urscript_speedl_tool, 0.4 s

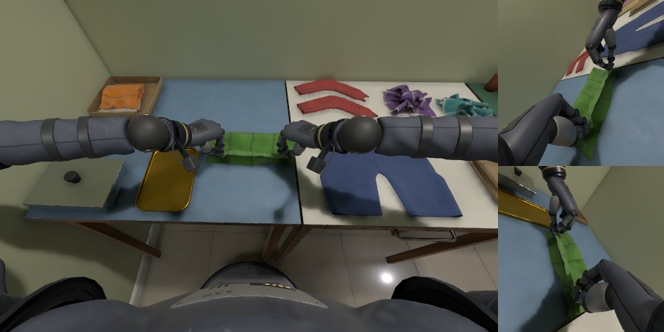R 106 471 348, -12 98 12, -69 -17 70, 0, tips 17 41 124, 23 53 124, 6 46 125, -10 43 56, -22 42 51. L -88 471 353, 13 98 13, -70 18 -69, 0, tips 15 -42 124, 23 -46 124, 2 -47 125, -10 -43 56, -22 -42 51. Base. Head 0 57. Camera 516, 0 84 54, 100 0 0

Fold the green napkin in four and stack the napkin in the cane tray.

speedl(in_tool([0.002, -0.002, 0.000, 0.00, 0.00, 0.00]), a=5) # right
rq_move(255) # right
set_thumb([0.000, 0.000, 0.000]) # right
set_index([0.000, 0.000, 0.000]) # right
set_middle([0.000, 0.000, 0.000]) # right
set_ring([0.000, 0.000, 0.000]) # right
set_little([0.000, 0.000, 0.000]) # right
speedl(in_tool([0.004, 0.005, 0.000, -0.02, 0.00, 0.00]), a=5) # left
rq_move(255) # left
set_thumb([0.000, 0.000, 0.000]) # left
set_index([0.000, 0.000, 0.000]) # left
set_middle([0.000, 0.000, 0.000]) # left
set_ring([0.000, 0.000, 0.000]) # left
set_little([0.000, 0.000, 0.000]) # left
set_base([0.000, 0.000, 0.000])
set_head([0.00, 0.00])
